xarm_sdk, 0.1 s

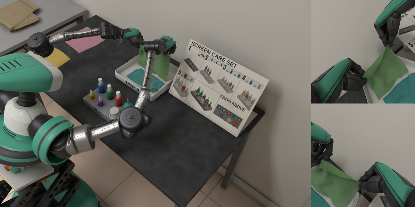R 783 -226 197, 32 10 -94, 93 18 34, 0, tips 13 40 126, 21 51 126, 4 48 126, -12 47 121, -28 49 109. L 762 -74 170, 31 -15 -94, -91 23 -34, 0, tips 15 -45 123, 21 -57 126, 4 -52 124, -13 -49 122, -28 -52 109. Base. Camera -159 -912 1124, 52 41 -75, 62 -78 1
right.set_servo_cartesian([783.1, -225.6, 197.5, 160.4, -2.2, 101.6])
right.set_gripper_position(0)
right.move_thumb(12.9, 40.0, 126.0)
right.move_index(20.9, 51.4, 125.9)
right.move_middle(4.5, 48.1, 126.1)
right.move_ring(-12.3, 46.9, 121.4)
right.move_little(-27.7, 49.2, 108.9)
left.set_servo_cartesian([762.0, -73.8, 169.6, -160.2, -3.9, -105.8])
left.set_gripper_position(0)
left.move_thumb(15.0, -45.0, 122.6)
left.move_index(20.7, -57.0, 125.7)
left.move_middle(4.0, -52.2, 123.6)
left.move_ring(-12.8, -49.2, 121.8)
left.move_little(-27.6, -51.7, 109.4)
base.move(0.0, 0.0, 0.0)

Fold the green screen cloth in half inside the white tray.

right.set_servo_cartesian([782.4, -224.1, 188.8, 160.4, -2.2, 101.5])
right.move_thumb(16.5, 61.3, 118.9)
right.move_index(19.7, 38.6, 121.0)
right.move_middle(4.4, 43.0, 123.3)
right.move_ring(-12.1, 47.2, 121.2)
left.set_servo_cartesian([762.5, -73.9, 160.9, -160.4, -3.9, -105.8])
left.move_thumb(16.6, -52.9, 119.1)
left.move_index(20.1, -48.3, 122.8)
left.move_middle(4.1, -51.7, 123.2)
left.move_ring(-12.8, -49.1, 121.8)
left.move_little(-27.5, -51.7, 109.4)
base.move(0.0, -0.1, 0.0)
